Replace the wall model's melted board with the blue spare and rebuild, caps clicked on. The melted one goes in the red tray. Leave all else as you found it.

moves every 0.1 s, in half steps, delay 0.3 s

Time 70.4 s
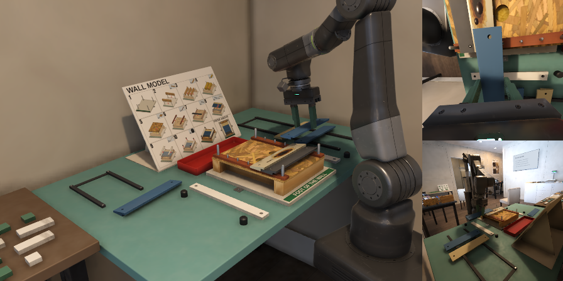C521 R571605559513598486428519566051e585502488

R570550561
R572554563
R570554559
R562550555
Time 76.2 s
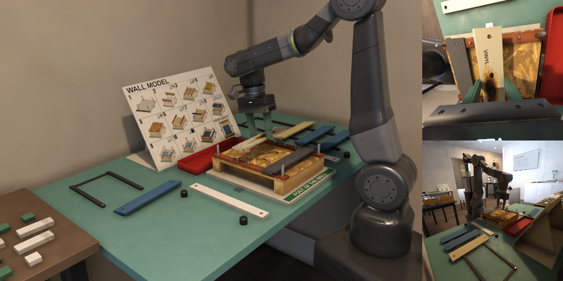C521 R528602533513598488428518567050e576502480

R428502561504500502500
R438512550
R453536539502500504500
R464560532
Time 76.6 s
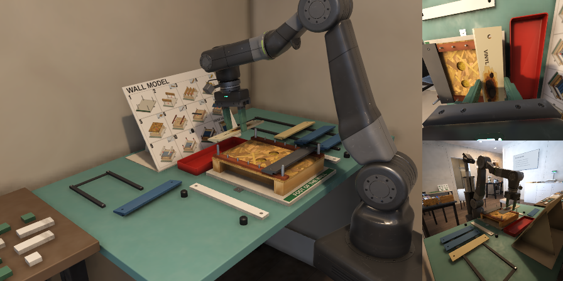C521 R510601548512599490427516567050e562509491

R472566526502500502500
R477560520
R487544511
R496528504
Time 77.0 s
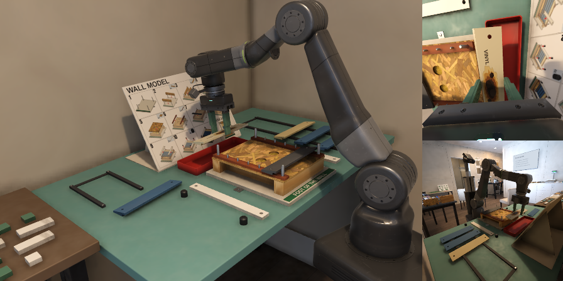C521 R498609558510599491427514567050e551517500

hold
R502502498
hold
hold
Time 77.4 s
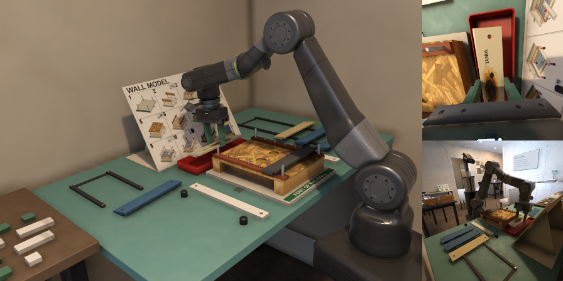C521 R495619561510599491427513567050e545521504

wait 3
R504498500
hold
hold
R502498500
hold
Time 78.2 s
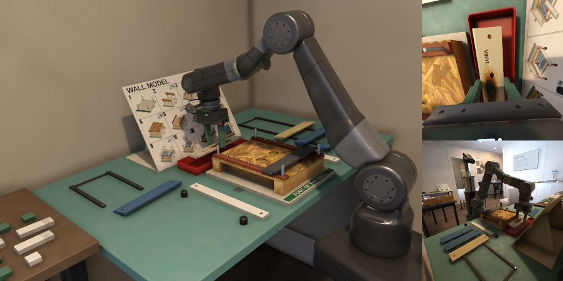C521 R495620561510599492427513567050e545521504

R502500500
R500512498
R500524498
R500534498
R500536498
R502526498
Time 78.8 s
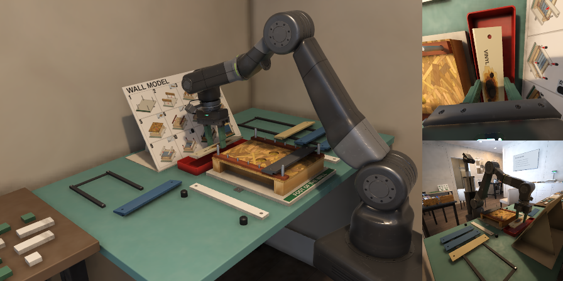C521 R495621561510599492427513567050e545522504

R502514500502500502510
R502504500502500502506
R502500500500500500500
hold
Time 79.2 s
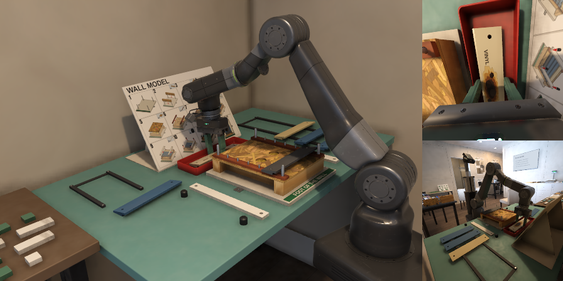C521 R494628561510599491427513567050e543524506

hold
hold
hold
hold
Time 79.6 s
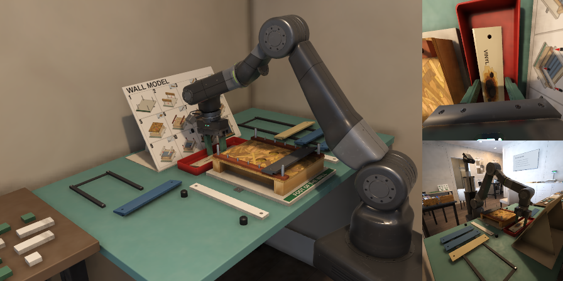C521 R495629561510599492427513567056e542524506

R502486498
R500472498
R498452496
R495442488500500500504
R482452471500498500500
R467470452
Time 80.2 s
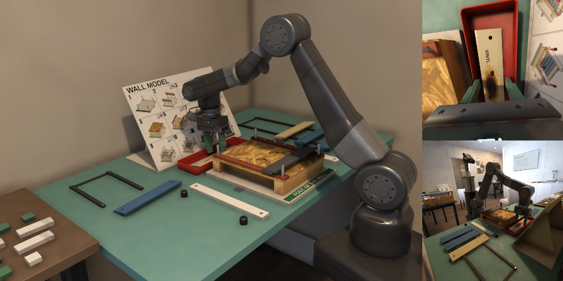C521 R494625561510599492427513567056e543523505

R453488432500498500500
R444494420500498500500
R440496414498496500500
R442496414498496500500
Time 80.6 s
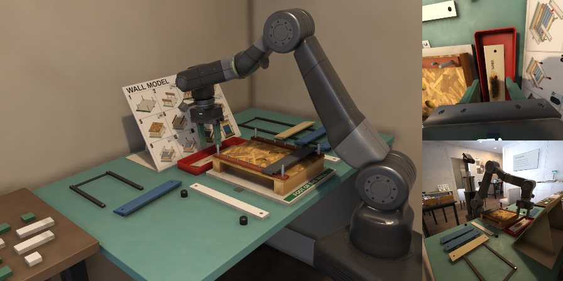C521 R489616553510599492426513566060e545520500

R442496416
R440494416500498500500
R440496416500496500500
R442496414498496502500
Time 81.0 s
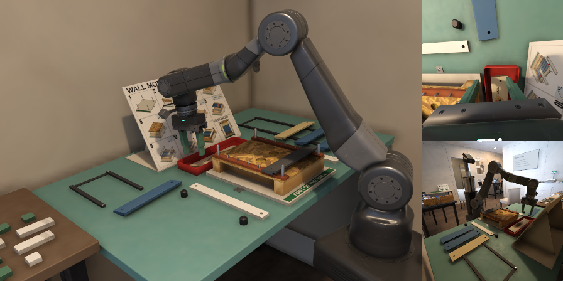C521 R476616535511599492425513564060e540520492

R442496416498496502500
R442494418
R444496420500498500500
R449498424500496500500
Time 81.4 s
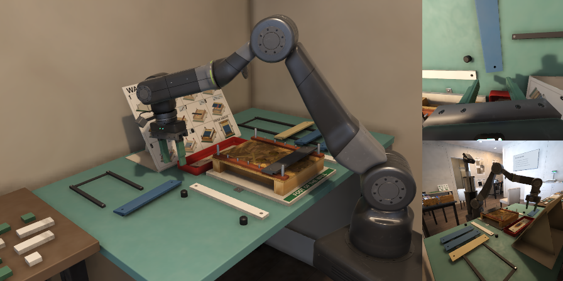C521 R464615518511599492423514563060e534522484

R460512441
R473524458
R486526477
R497520492
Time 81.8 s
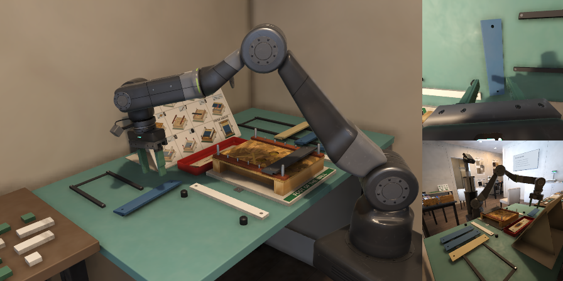C521 R451615501511599493422513561060e527527476

R502510498
hold
hold
R502498500
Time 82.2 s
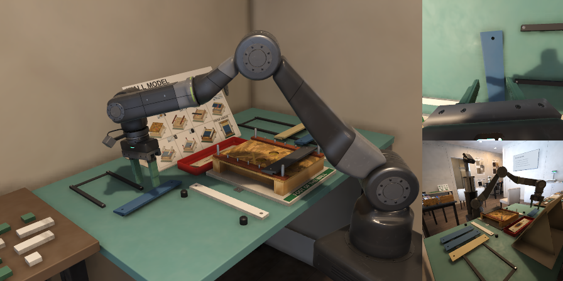C521 R447621495511599492422514561060e523530474

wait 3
R502512500498500500500
R502526502
R502538502
R502538500
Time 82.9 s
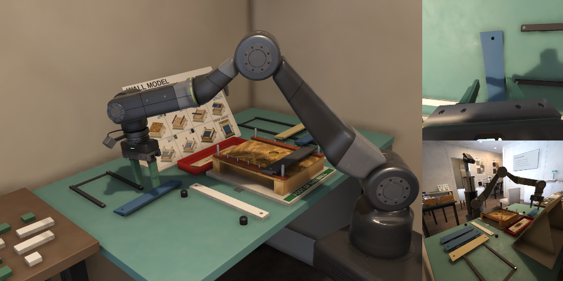C521 R447621495511599492422514561060e523530474

R502528500
R502514500500500502480
R502504500
R502502498
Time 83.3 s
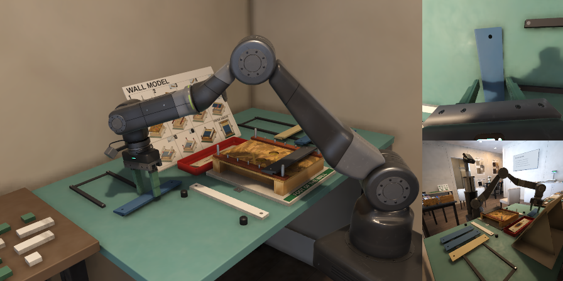C521 R447629496511599491422514560060e521532474

hold
hold
R502502500
hold
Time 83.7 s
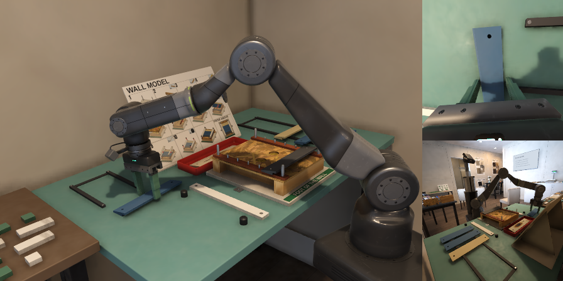C521 R447630496511599491422514560051e521533474

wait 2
R504488500
R510472503
R531454508
R555444514
R575438519500502500500
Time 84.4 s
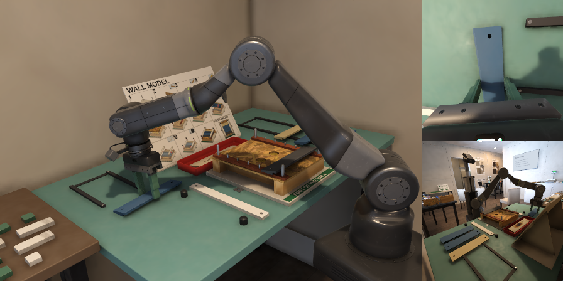C521 R447630496511599491422514560050e521533474

R587436522
R591436522500502498500
R589438524500502498500
R583446522500502500500
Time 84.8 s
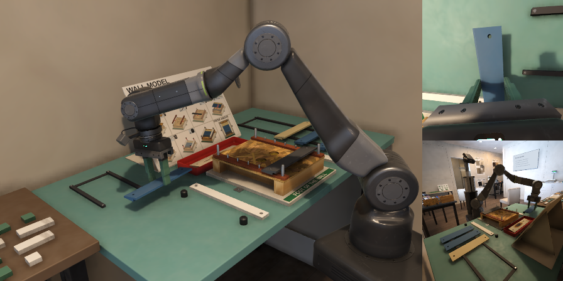C521 R457619499510599491422514561050e531523475

R579456520500502500500
R585474522500502498500
R596490527500504498500
R604498527
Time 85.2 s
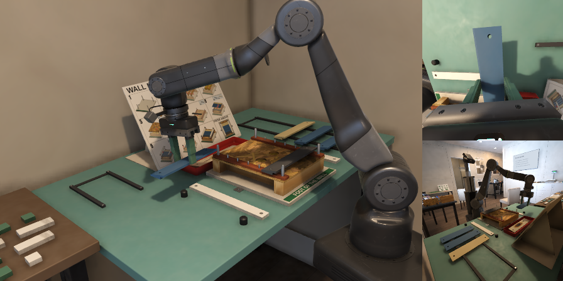C521 R476607504510599491423514562050e548512475

R606498528500502500500
R606496530500502500500
R608496530500504500500
R608498528
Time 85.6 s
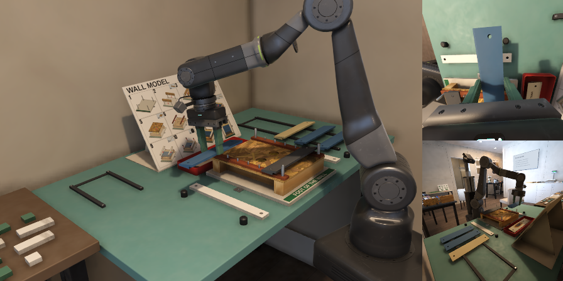C521 R496604509510599490424514564050e563505475

R608498528502502498500
R604498529502502498500
R596500527
R577514521500502500500
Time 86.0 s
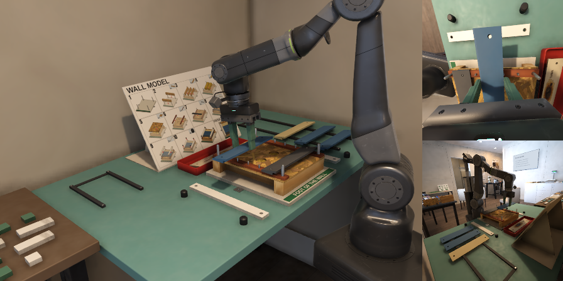C521 R519603515509599490426514565050e579501473

R553526514
R528528508
R510524503
R502514502
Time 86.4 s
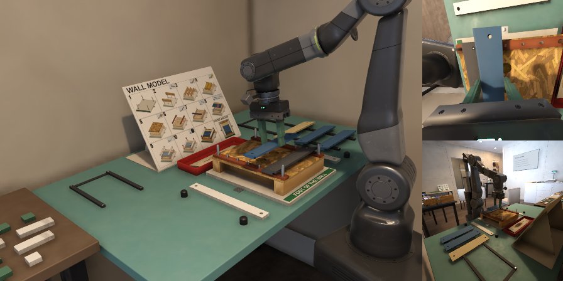C521 R539605520509599490427513567050e590499470

hold
R500498500
hold
hold
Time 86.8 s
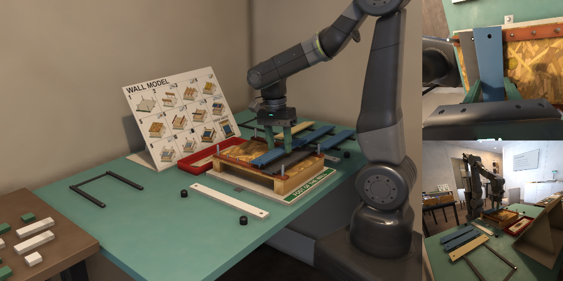C521 R543610521510599490427514567050e589499471

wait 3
R500500500
hold
hold
R500498500
hold
R500500500
R500504500
R500506500
R500510500
R500512500
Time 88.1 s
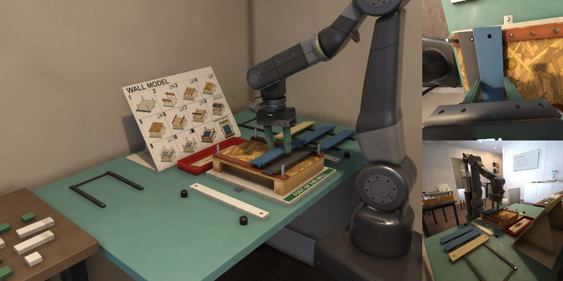C521 R542610522509599490427513567050e589499471

R500514500
R500512500
hold
hold
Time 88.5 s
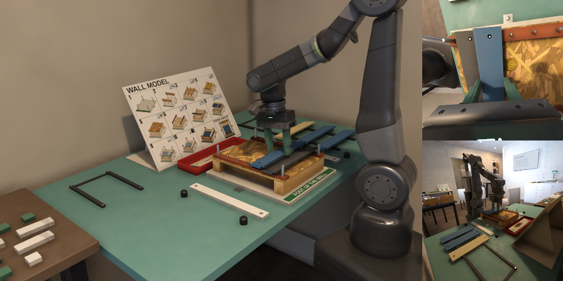C521 R542612522510599491427514567050e587499472

hold
R502500500500502498510
hold
hold
hold
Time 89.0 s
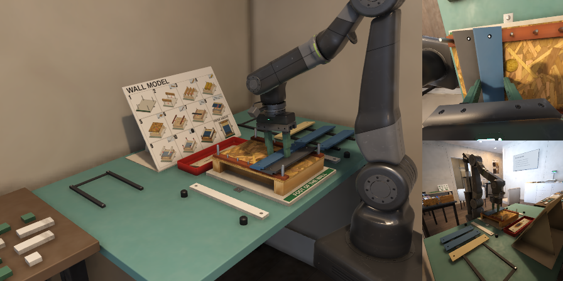C521 R542614522509599490427513567050e587500473

hold
hold
R500492500
R500480500
R506466504
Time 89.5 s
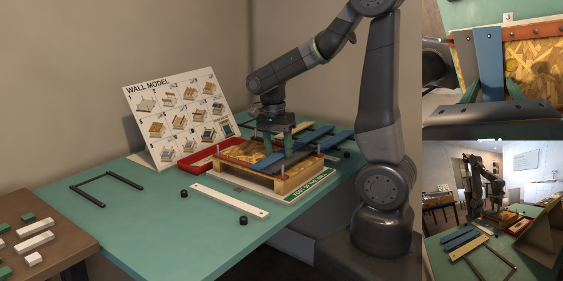C521 R542614522510599490427514567060e586500473

R515452515
R530458532
R548480552
R563500567498500498500
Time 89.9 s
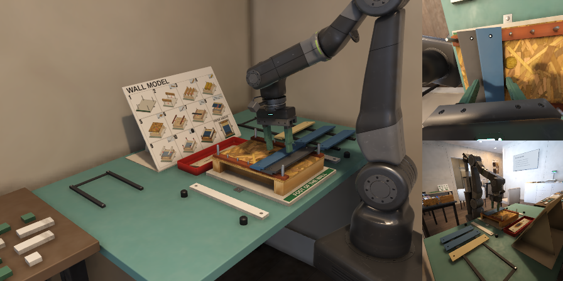C521 R543610522510599490427514567060e589499472

R571508575
R573508579
R574510581500498498500
R576512582500498496500
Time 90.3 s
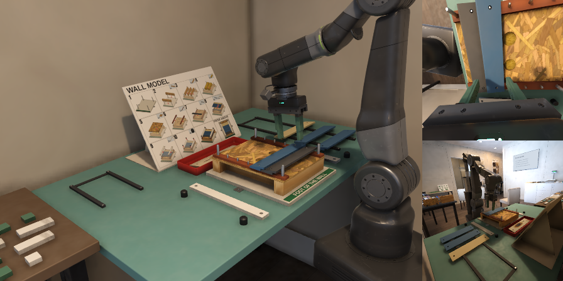C521 R554605534510599489427515567060e591499472

R574514581500500496500
R575514579
R575514579500500498500
R574514581
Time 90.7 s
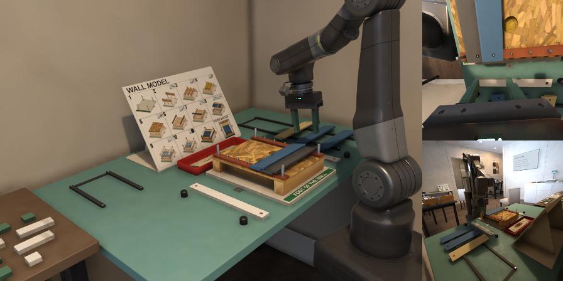C521 R570607552511599488427516567060e588501482

R574514581500500496500
R575514579
R571514577
R561518567500500498500
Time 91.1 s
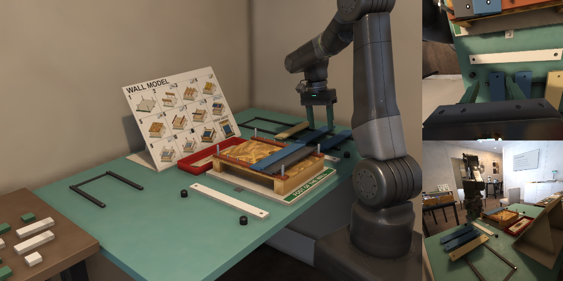C521 R586610569512599488428517567060e588504496

R548526552
R532530532
R515526515500498498500
R504518502
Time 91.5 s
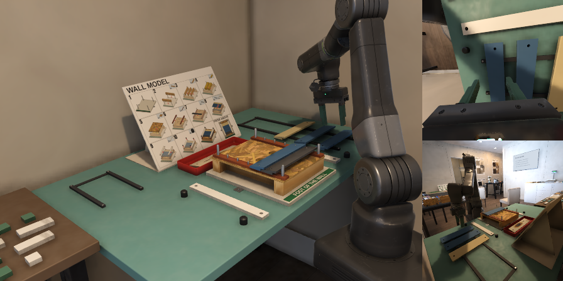C521 R601614585513598487428519567060e590509511

hold
hold
hold
hold
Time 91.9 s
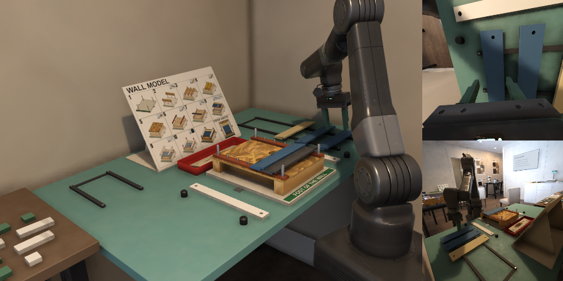C521 R604619588514598487428519566060e591513517

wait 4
R500498496
hold
hold
hold
R498510498
R498526496500502500500
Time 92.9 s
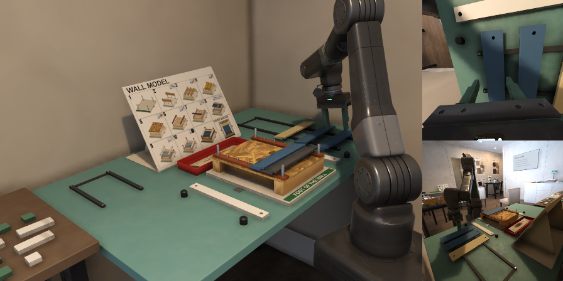C521 R604619588514598487428519566060e591512517

R500538496
R500540496
R500528498
R500514498502500500480
R500506498
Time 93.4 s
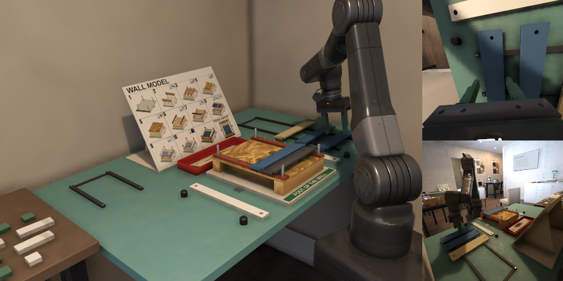C521 R604624587514598487428520567060e590514519

hold
hold
hold
hold
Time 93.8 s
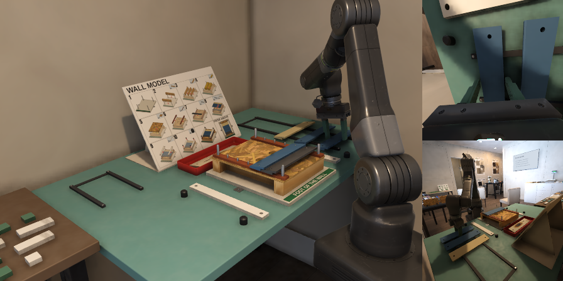C521 R604628587514598487428519567051e590515521

R498486496
R493472491
R475460478
R457454461
R440450446
R430450437
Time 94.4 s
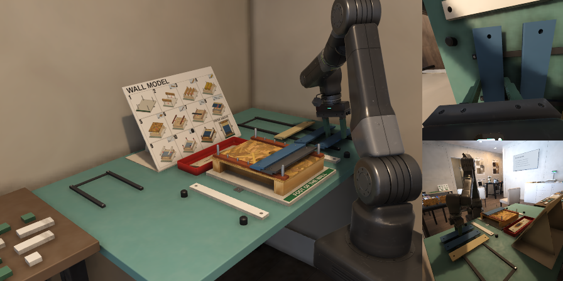C521 R603626587514598487428519567051e590514519

R426452435
R426454435
R428462437
R428474437
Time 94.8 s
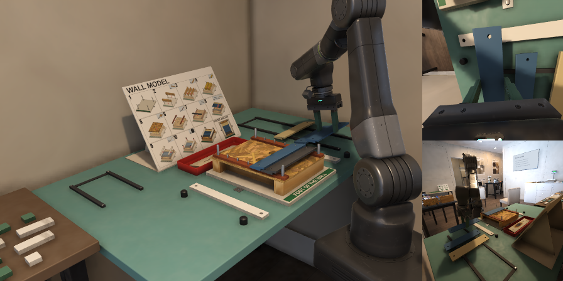C521 R593617578514598488428519567051e587508506

R424484434
R421488430
R417488428
R417488426
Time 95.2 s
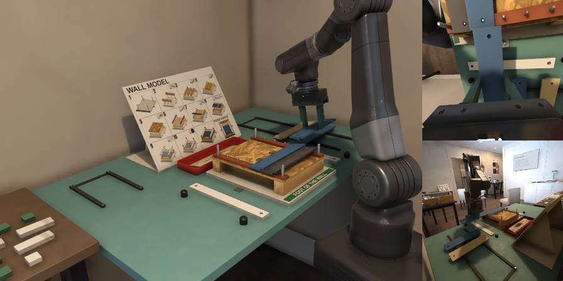C521 R575608563514598488428519567051e585503493

R417490426
R419490428
R421490432
R426492437
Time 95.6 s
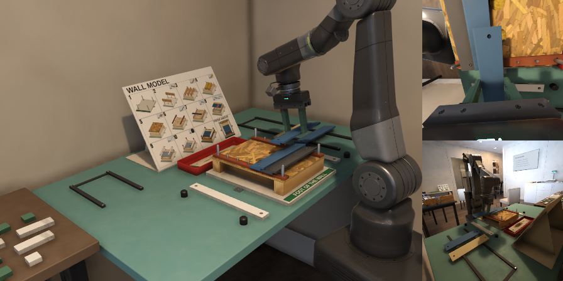C521 R558606548515598488428519567051e584501483

R441508450
R459526463
R477530480
R492524493
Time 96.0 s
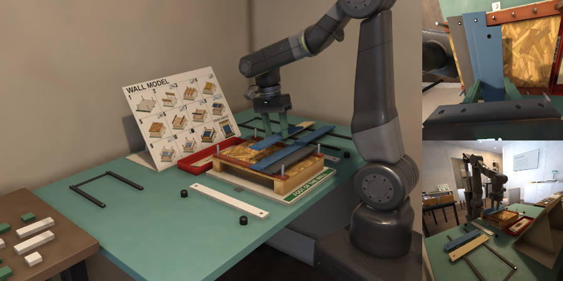C521 R541604533515598488428519567051e583501478

R500512500
hold
hold
hold
